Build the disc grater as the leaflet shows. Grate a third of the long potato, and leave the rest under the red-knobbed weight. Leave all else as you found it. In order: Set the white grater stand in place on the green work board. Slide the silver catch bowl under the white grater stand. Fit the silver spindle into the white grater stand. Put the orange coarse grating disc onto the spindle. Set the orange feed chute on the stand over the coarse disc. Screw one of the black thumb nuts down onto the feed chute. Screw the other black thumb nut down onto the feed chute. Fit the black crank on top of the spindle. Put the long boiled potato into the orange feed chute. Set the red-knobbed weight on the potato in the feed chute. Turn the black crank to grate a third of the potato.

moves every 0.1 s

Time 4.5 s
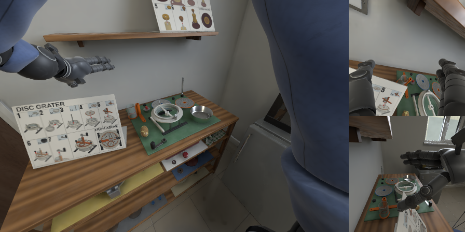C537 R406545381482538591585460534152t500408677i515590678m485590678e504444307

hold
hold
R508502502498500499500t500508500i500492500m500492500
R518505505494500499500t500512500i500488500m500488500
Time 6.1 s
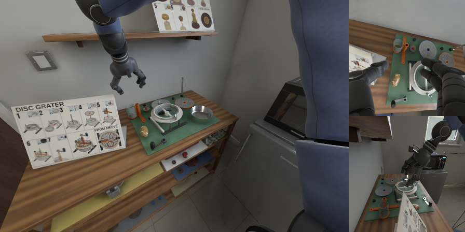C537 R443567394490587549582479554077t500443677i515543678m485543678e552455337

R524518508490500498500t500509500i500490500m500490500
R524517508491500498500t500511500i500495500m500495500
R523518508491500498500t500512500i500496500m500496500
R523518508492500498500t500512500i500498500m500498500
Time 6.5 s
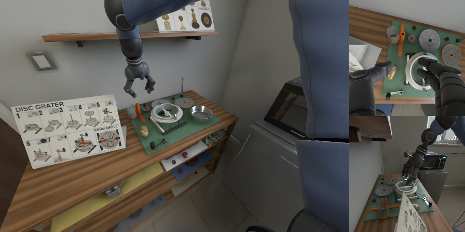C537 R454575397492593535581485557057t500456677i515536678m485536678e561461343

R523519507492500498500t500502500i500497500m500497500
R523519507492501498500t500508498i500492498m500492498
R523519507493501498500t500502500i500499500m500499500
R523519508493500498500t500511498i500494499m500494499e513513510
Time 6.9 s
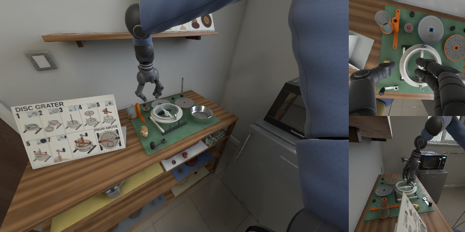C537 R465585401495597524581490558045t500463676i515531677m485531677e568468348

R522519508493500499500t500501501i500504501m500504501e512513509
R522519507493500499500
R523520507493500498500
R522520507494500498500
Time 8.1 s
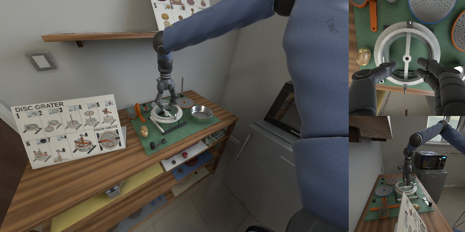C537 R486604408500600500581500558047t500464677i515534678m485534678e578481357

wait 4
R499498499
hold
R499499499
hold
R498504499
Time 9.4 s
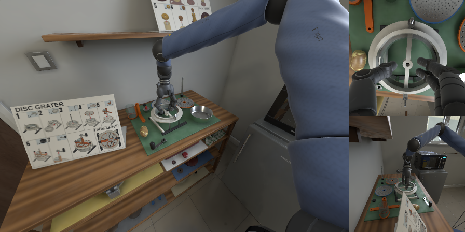C537 R484613408500600500581500559047t500464677i515534678m485534678e576486360

R499518498t500510497i500493498m500493498
R499512498t500503500i500498500m500498500
Rt500510497i500491498m500491498
R500500499t500498501i500502501m500502501
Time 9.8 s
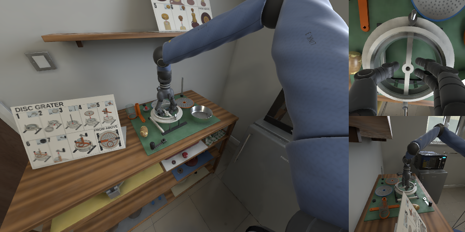C537 R484618408500600500581500559037t500470676i515530677m485530677e575488361

Rt500505500i500496500m500496500
Rt500499502i500499501m500499501
Rt500503501i500496501m500496501
Rt500503501i500496501m500496501
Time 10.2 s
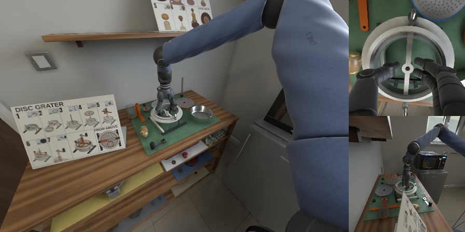C537 R484618408500600500581500559031t500473676i515527678m485527678e575488362

Rt500505500i500495500m500495500
Rt500505500i500494500m500494500
Rt500505500i500494500m500494500
Rt500505500i500495500m500495500
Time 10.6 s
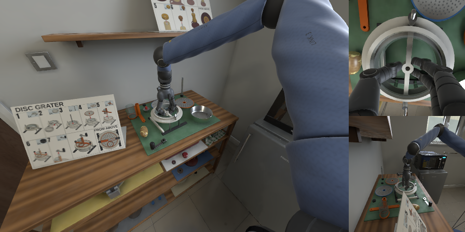C537 R484618408500600500581500559020t500478677i515521678m485521678e575488362

Rt500499500i500494500m500494500
Rt500499500i500494500m500500499
Rt500510496i500493497m500493497
Rt500520492i500489495m500487495
Rt500521491i500488494m500486495
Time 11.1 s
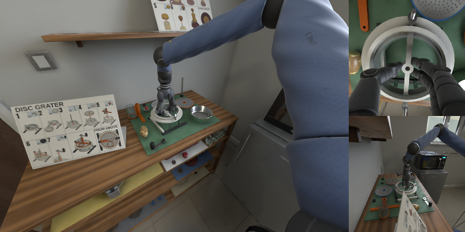C537 R484618408500600500581500558015t500480676i515517678m485519678e575488362

Rt500518493i500489495m500487496
R499498499
hold
Rm500487495
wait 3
R499497499
hold
hold
R500490498500501500500
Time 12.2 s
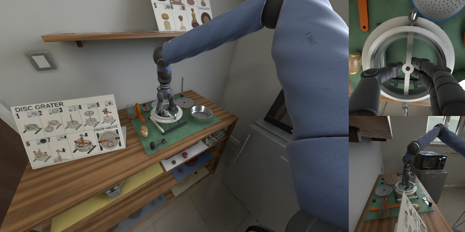C537 R484618408500600500581500558015t500480676i515517678m485519678e575488361

R501483496500504500500
R503484491500511500500t500519492i500486495m500485495
R507485486500518500500t500521491i500483494m500483494
R509491484500521499500t500522490i500480492m500482493
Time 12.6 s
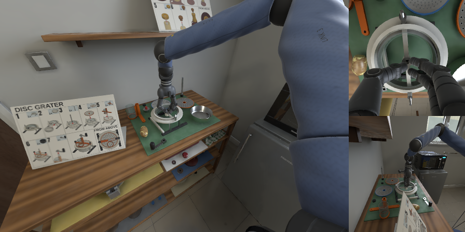C537 R486613406500600500589500545001t500490673i515516678m485513677e579487359

R506501485500519499500t500512494i500485493
R503512492499512500500t500509496i500489496m500490496
R501514497t500488507i500507504m500507504
R498498500500498500500t500492507i500505505m500505505
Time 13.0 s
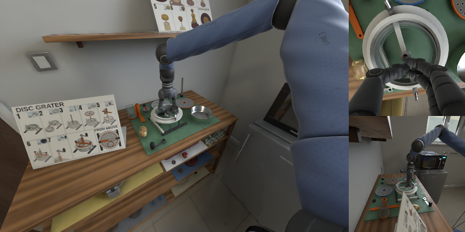C537 R488614403500600500596500528000t500494672i515506674m485506674e582489361

Ri500505505
R499501499t500500503i500500503m500501503
Rt500503501m500499502
Rt500503500i500498501m500498501
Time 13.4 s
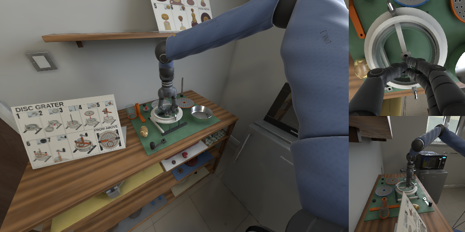C537 R488612403500600501596500529000t500491677i515507677m485507677e582488360

R499502498t500501500i500500501m500500501
R498498499500498500500t500493500i500507501m500507501
R497495500500496500500t500484500i500515501m500515501
R497494502500493500500t500479499i500521500m500521500
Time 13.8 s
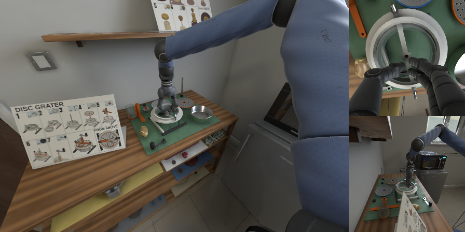C537 R487611403500600500594500533011t500482677i515516678m485516678e581487360

R497495503500492500500i500517500m500517500
R497497503500492500500t500491500
R497497503500492500500
R497497504500492500500
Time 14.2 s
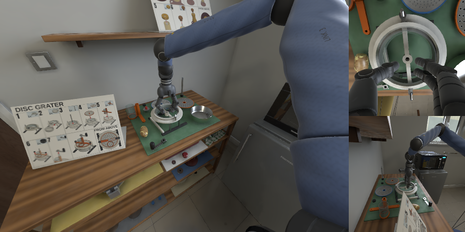C537 R486610405500600500589500545037t500469677i515529678m485529678e580486359

R497497504500492500500
R497498503500492499500
R497500503501492499500
R497505502501494500500
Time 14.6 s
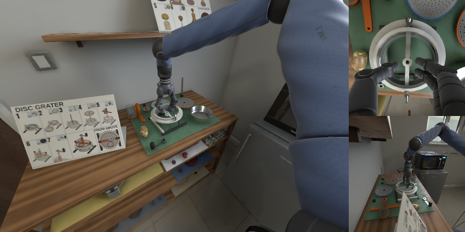C537 R485610407501600500584499554038t500469677i515529678m485529678e577485359

R498511501500497500500
R499515500500499500500e497509506
R499516499e498509506
R499515498e499510506
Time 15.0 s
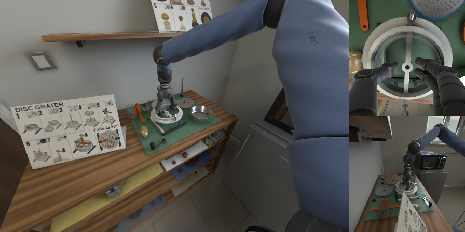C537 R485618407500600500582500557038t500469677i515529678m485530678e576488361

R500513499
R500507499
hold
hold
Rt500507500i500494500m500494500
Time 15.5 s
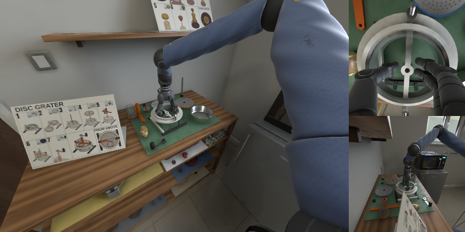C537 R485621407500600500582499557038t500469677i515529678m485530678e576490363

Rt500513500i500488500m500488500
Ri500488500m500488500
Rt500505498i500496499m500497499
Rt500510495i500494497m500495497
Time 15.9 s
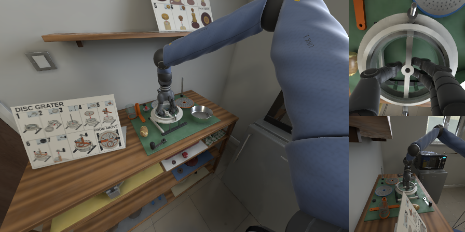C537 R485621407500600500582500557019t500478677i515520678m485520678e576490363

Rt500517492i500490495m500490495
Rt500521491i500487494m500487495
Rt500521491i500486495m500487496
Rt500522490i500485494m500486495
Ri500485495
Rt500522490
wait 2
R500495499
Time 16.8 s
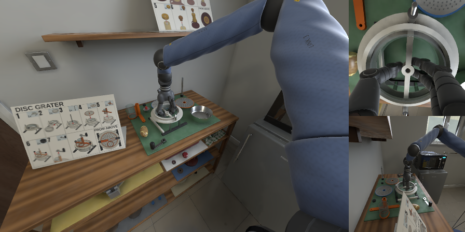C537 R485621407500600500582500557015t500479676i515518677m485518676e576490363

R500492499
R500490500
R500488499
R499490499
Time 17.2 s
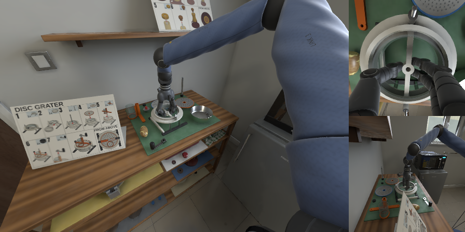C537 R485619407500600500582500557014t500481675i515518677m485518677e576489362

R499494499
hold
hold
R500498499t500510496i500492497m500492497
R500503499500499501500t500499500i500499500m500499500
